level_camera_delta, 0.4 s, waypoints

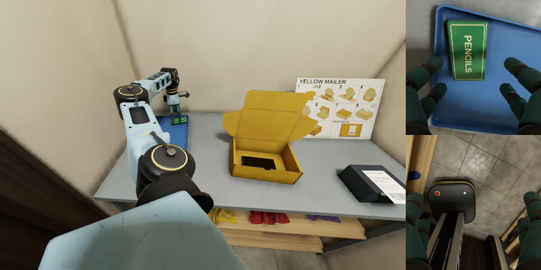R 412 328 -136, 0 100 -1, 37 0 -93, 112, tips 18 -66 131, 19 66 131, -19 66 131, -19 -66 131. L -159 428 673, 1 100 -1, 26 -1 -97, 70, tips 19 43 131, 19 -43 131, -19 -43 131, -19 43 131. Base. Head 68 41. Camera 1309, 0 65 76, 100 0 0

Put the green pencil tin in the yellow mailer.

R500500500500500500500t500500500i500500500m500499500r500500500 L499541497501499501501t500500500i500500500m500500500r500501500 B500500500
